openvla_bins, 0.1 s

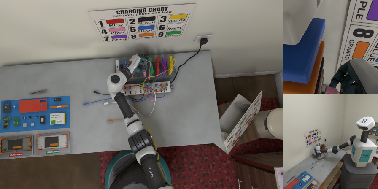R 35 -163 1134, 86 0 51, 2 -100 -4, 0, tips 14 36 106, 19 55 108, 7 45 62, -10 43 56, -22 42 51. Base. Camera 2091, -1 -17 -99

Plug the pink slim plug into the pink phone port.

127 128 128 128 128 128 0 128 128 128 128 128 128 128 128 128 128 128 128 128 128 128 128 128 128
